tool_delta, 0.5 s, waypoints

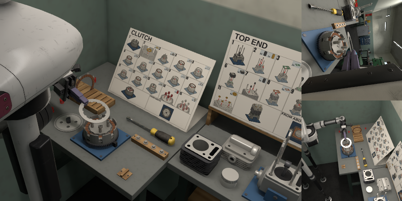R -195 699 920, 76 28 -59, 23 -96 -17, 1. Base. Camera 1643, 4 59 80, 100 -6 0

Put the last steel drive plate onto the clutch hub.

R506473527487500500499 B500500500
